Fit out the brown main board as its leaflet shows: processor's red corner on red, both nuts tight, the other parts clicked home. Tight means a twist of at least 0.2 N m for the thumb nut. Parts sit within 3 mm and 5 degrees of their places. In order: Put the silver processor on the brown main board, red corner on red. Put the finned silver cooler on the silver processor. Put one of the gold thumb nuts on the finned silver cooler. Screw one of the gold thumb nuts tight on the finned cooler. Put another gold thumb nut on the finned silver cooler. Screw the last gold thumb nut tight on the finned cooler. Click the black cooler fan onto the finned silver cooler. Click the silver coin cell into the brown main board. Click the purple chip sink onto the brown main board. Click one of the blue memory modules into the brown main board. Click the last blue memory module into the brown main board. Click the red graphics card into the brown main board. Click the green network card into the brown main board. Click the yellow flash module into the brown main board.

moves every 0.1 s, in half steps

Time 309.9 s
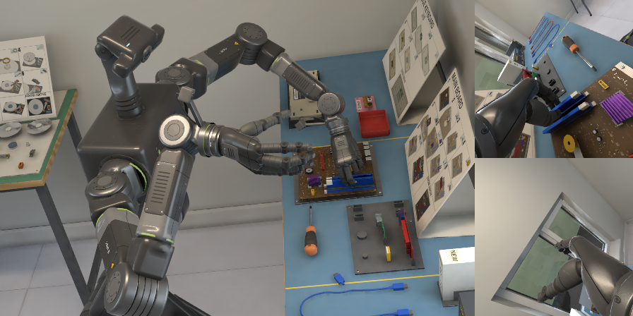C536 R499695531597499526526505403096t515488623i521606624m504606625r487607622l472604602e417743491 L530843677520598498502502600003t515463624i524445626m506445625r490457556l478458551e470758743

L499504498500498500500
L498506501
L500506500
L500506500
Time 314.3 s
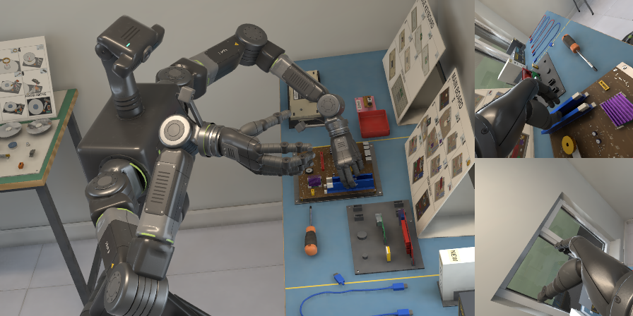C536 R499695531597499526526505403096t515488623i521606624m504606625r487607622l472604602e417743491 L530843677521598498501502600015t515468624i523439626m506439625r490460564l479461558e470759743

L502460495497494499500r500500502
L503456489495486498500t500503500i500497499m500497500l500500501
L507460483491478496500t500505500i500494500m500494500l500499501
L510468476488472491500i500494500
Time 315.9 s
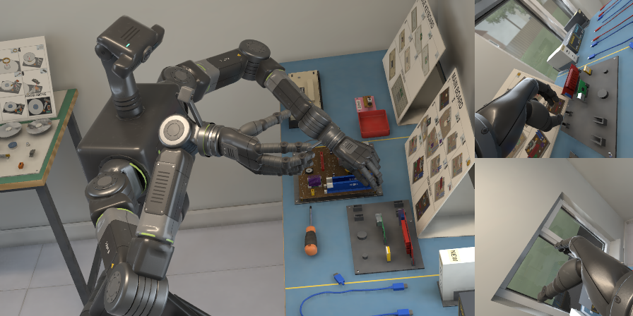C536 R499695531597499526526505403096t515488623i521606624m504606625r487607622l472604602e417743491 L543827649540591489441534573026t515474625i523433626m506433625r490460566l479461559e471770739

L534494432486466503500
L532496433486466503500
L531498435485466506500
L529500439487466509500
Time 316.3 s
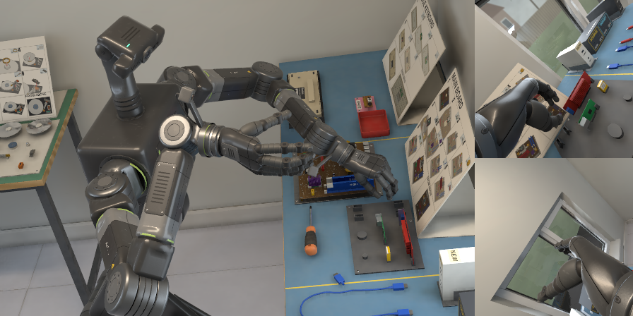C536 R499695531597500526526505403096t515488623i521606624m504606625r487607622l472604602e417743491 L549827636539592489424538553026t515474625i523433626m506433625r490460566l479461559e478782727

L529500444491468514500
L526500447494468519500
L524500453495470521500
L521500459496472522500
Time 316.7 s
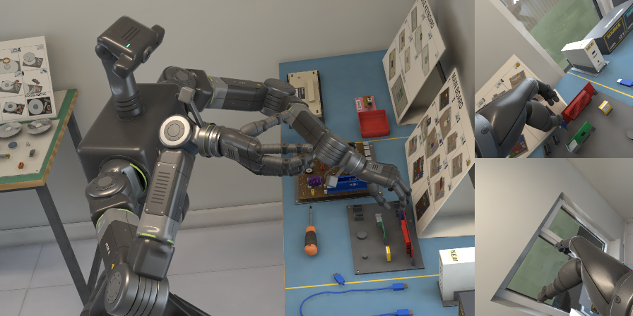C536 R499695531597499526526505403096t515488623i521606624m504606625r487607622l472604602e418743491 L555828625528596492410529533026t515474625i523433626m506433625r490460566l479461559e485788711

L520502466499472523500
L518500470502474524500e533490430
L515502474503474526500
L513500477503474523500
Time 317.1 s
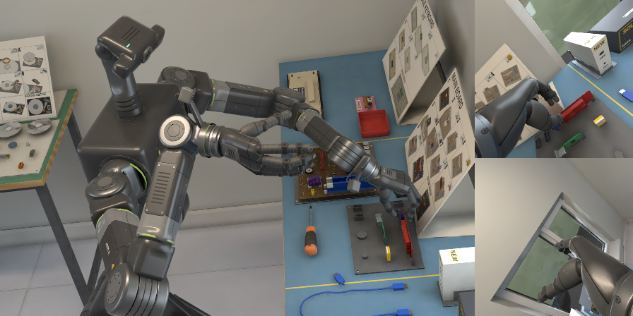C536 R499695531597499526526505403096t515488623i521606624m504606625r487607622l472604602e417743491 L558829619511599497402511515026t515474625i523433626m506433625r490460566l479461559e491787697

L510500481503478519500
L508500485502482512500
L504504491500488509500
L501510497
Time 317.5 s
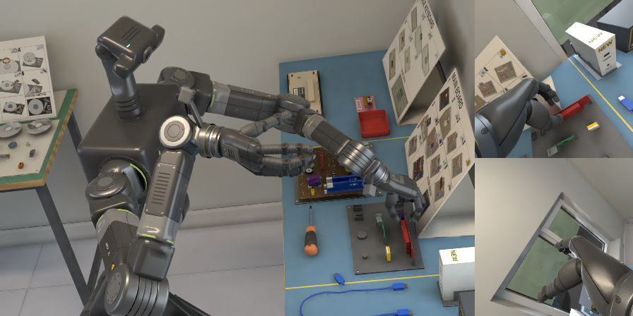C536 R499695531597499526526505403096t515488623i521606624m504606625r487607622l472604602e417743491 L559830616502600499400502504026t515474625i523433626m506433625r490460566l479461559e494786687

L499508503500498500500
L499506503
hold
hold
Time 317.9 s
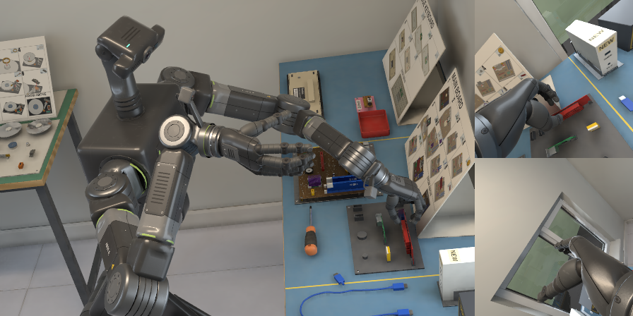C536 R499695531597499526526505404096t515488623i521606624m504606625r487607622l472604602e417743491 L559831616502600499400502503026t515474625i523433626m506433625r490460566l479461559e494787686

hold
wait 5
L498498505
hold
hold
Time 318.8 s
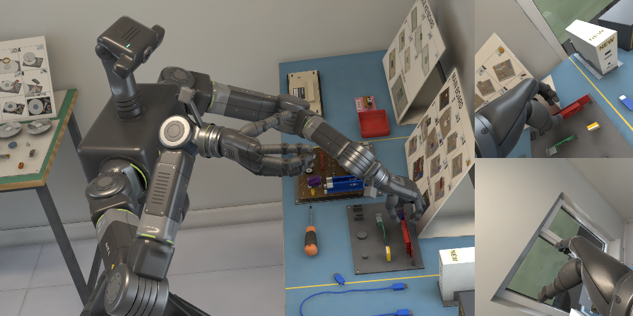C536 R499695531597499526526505404096t515488623i521606624m504606625r487607622l472604602e417743491 L559831616502600499400502503026t515474625i523433626m506433625r490460566l479461559e494787687

hold
L499508503
L499522503
L497536504
L497542504
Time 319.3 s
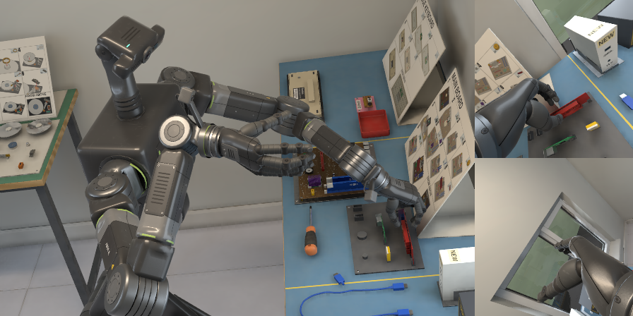C536 R499695531597499526526505403096t515488623i521606624m504606625r487607622l472604602e417743491 L559836616502600499400502503026t515474625i523433626m506433625r490460566l479461559e493789686

L499538503
L498528501501500497500t500495500i500503500m500503500
L498514501t500493500i500506500m500505500
L498506501t500493500m500505500
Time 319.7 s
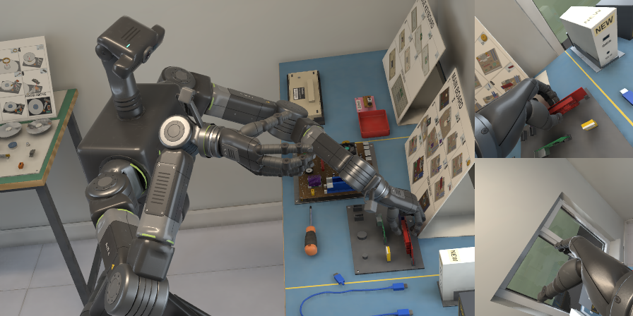C536 R499695531597499526526505403096t515488623i521606624m504606625r487607622l472604602e417743491 L559842616503600500400503503023t515471625i523434626m506434625r490460566l479461559e491791685

L499500503t500494500i500506500m500505500
Lt500495500i500506500m500505500
Lt500494500i500506500m500505500
Lt500498499i500502499m500501499
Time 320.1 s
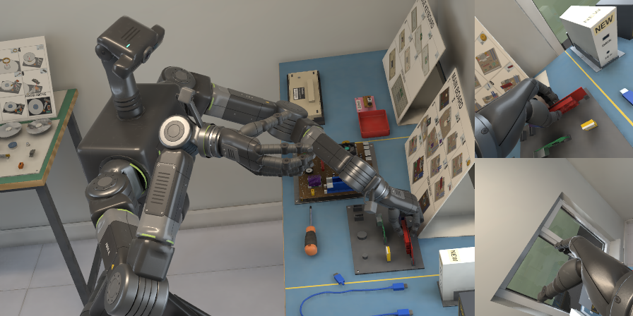C536 R499695531597499526526505404096t515488623i521606624m504606625r487607622l472604602e417743491 L559842616503600500400503503010t515466625i524441626m506441626r490460566l479461559e491791685

Lt500493497i499503498m500502498
Lt501489496i499505498m500504498r500499498l500500498
Lt501486496i499507498m499506498r500500497
Lt501488496r500500497l501500497
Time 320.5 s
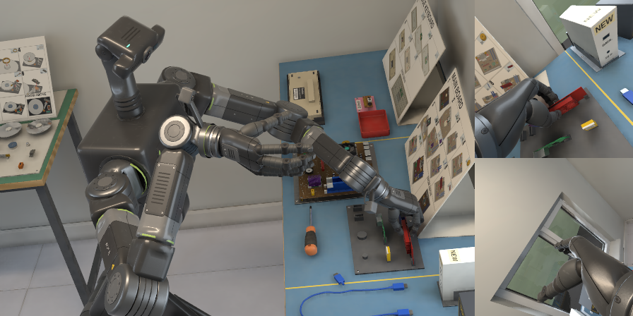C536 R499695531597499526526505404096t515488623i521606624m504606625r487607622l472604602e417743491 L559842616503600500400503503009t515464624i524441626m506441625r490460564l478461558e491791685

Lt501488496r500500497
Lr500500497l501499498
Lr500500497l500500498
hold
L499496503r500499497l500500498
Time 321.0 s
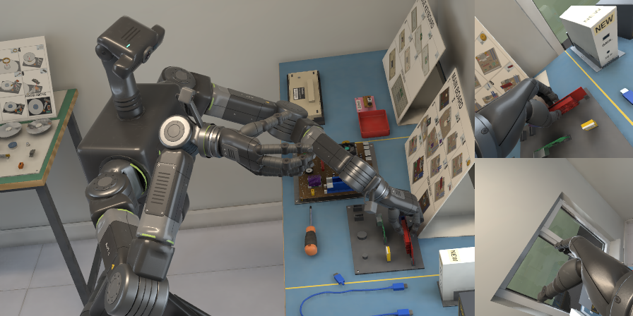C536 R499695531597499526526505404096t515488623i521606624m504606625r487607622l472604602e417743491 L559842616503600500400503503009t515464624i524441626m506441625r490460559l479460554e491791685

L499486503
L497470504l500499498e507484505
L497454506r499499498l500499498e510478510
L493442513e510476519
